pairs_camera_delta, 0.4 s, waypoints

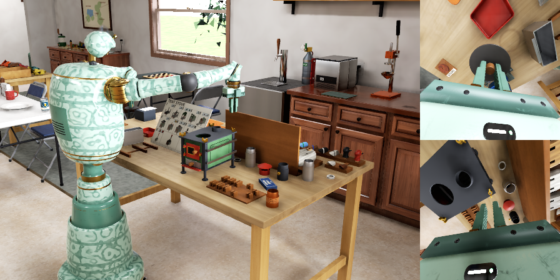R 121 -157 2273, 0 95 31, 84 -17 52, 14. L -518 -229 2876, 0 95 32, -18 32 -93, 19. Base. Camera 872, 0 -95 -31

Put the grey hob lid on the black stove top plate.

R: position x=+0 y=+0 z=+0 rotation rx=+0.0 ry=+0.0 rz=+0.0 | L: position x=+0 y=+42 z=-132 rotation rx=-0.5 ry=+8.3 rz=+2.7 grip=-19 | base forward=+0 left=+0 turn_left=+0.0
